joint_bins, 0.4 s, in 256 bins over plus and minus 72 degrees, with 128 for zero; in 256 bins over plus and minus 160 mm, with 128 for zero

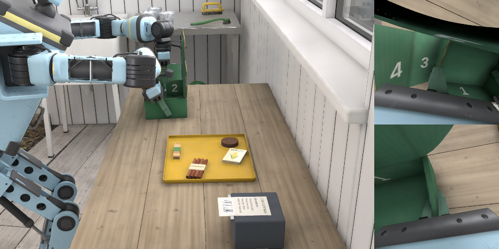R joints 120 24 -102 111 57 -84 103, 526 -82 27, 44 -9 -89, -19 -98 0, 9. L joints 114 34 -81 88 89 -89 43, 568 155 73, -2 -13 -99, -19 -97 13, 0. Torso joints 331. Base. Camera 205 -1667 669, 22 89 -40, 97 -25 -3

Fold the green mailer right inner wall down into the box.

127 127 126 126 127 130 129 14 128 128 128 127 128 128 128 0 127 128 128 128
